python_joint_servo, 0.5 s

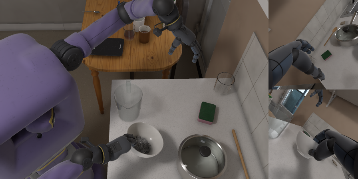R joints 94 4 -97 91 -129 23 -135, 450 207 124, 10 46 -88, 31 83 47, 0, tips 16 32 104, 26 47 106, 7 47 106. L joints 14 96 28 103 82 -94 35, 408 540 325, 0 -1 -100, -91 -41 0, 77, tips 17 6 106, 26 -87 106, 7 -87 106. Torso joints 346. Camera 738 -64 968, -42 44 -79, 72 69 0
right.servo_j([1.633, 0.066, -1.695, 1.585, -2.257, 0.395, -2.362])
right.gripper.move(0.000)
right.move_thumb(0.016, 0.032, 0.104)
right.move_index(0.026, 0.047, 0.106)
right.move_middle(0.007, 0.047, 0.106)
left.servo_j([0.248, 1.667, 0.497, 1.799, 1.429, -1.649, 0.606])
left.gripper.move(0.077)
left.move_thumb(0.017, 0.006, 0.106)
left.move_index(0.026, -0.087, 0.106)
left.move_middle(0.007, -0.087, 0.106)
torso.move(0.346)

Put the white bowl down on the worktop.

right.servo_j([1.773, 0.067, -1.693, 1.611, -2.048, 0.376, -2.384])
right.move_thumb(0.020, 0.053, 0.096)
right.move_index(0.026, 0.030, 0.096)
right.move_middle(0.007, 0.038, 0.101)
left.servo_j([0.248, 1.665, 0.496, 1.800, 1.428, -1.649, 0.606])
